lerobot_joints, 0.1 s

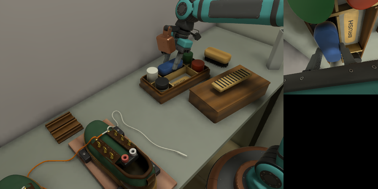R joints 6 -8 113 23 73 -90, 587 25 75, 9 36 -93, -98 22 0, 46. Camera 128 693 629, 51 -54 -67, -75 -66 -4
{"j1.pos": 6.4, "j2.pos": -7.6, "j3.pos": 112.6, "j4.pos": 22.7, "j5.pos": 73.4, "j6.pos": -90.0, "grip.pos": 42}

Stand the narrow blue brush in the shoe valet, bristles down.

{"j1.pos": 6.5, "j2.pos": -7.4, "j3.pos": 113.3, "j4.pos": 22.8, "j5.pos": 72.6, "j6.pos": -90.5, "grip.pos": 38}
